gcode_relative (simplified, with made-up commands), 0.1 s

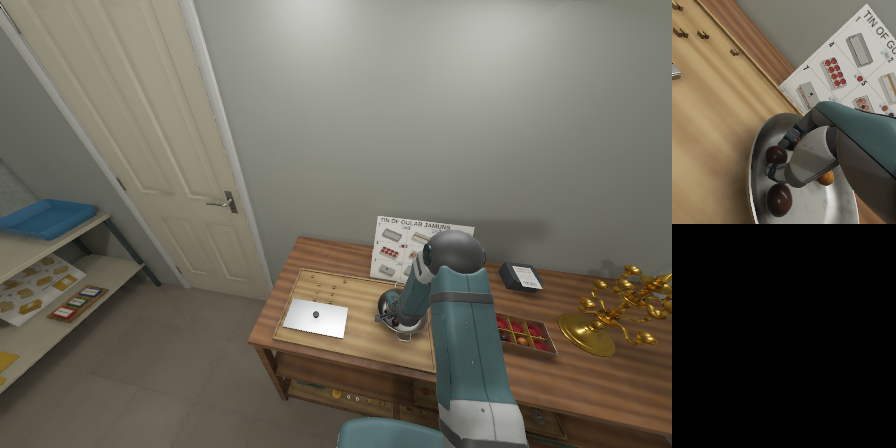R 553 85 38, 5 1 -100, 99 14 5, 15, tips 15 26 124, 15 67 126, 7 44 73. Base. Camera 24 191 890, 76 16 -63, 21 -98 0

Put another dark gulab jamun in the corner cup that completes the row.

G91 G1 X0.0 Y0.0 Z8.9 A0.0 B0.0 C0.0 S0.0
M100 (middle) 0.0 0.1 -1.1
